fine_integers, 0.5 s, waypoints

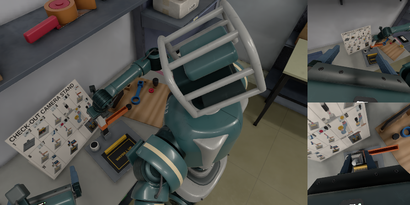R 477 111 223, 42 -3 -91, -10 -99 -1, 34. L 209 432 538, 80 -34 -50, -46 -88 -14, 110. Base. Camera -97 400 1039, 39 -49 -78, -79 -62 -1
47675,11139,22288,30548,-1636,6751,3441,20907,43193,53761,25190,-7216,15079,11000,0,0,0

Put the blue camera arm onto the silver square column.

47402,11176,22618,30555,-1641,6739,5423,20927,43200,53771,25190,-7214,15076,11000,-5,-10,0
